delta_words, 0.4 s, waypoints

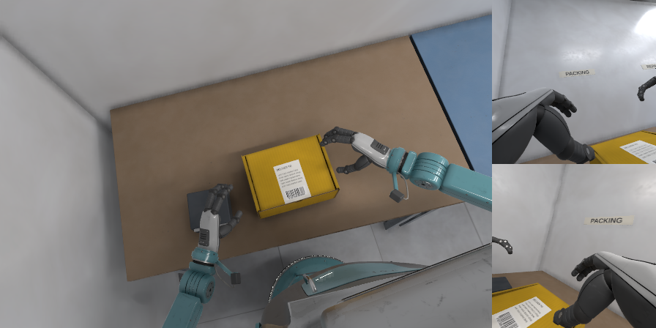R 135 882 318, -73 69 4, -46 -53 71, 70, tips 15 4 124, 21 89 125, 4 89 125. L -126 895 206, 49 47 73, 25 73 -64, 70, tips 15 -4 124, 21 -89 126, 4 -89 125. Base. Camera 1096, -10 94 32, 99 10 0

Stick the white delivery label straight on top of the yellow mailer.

done
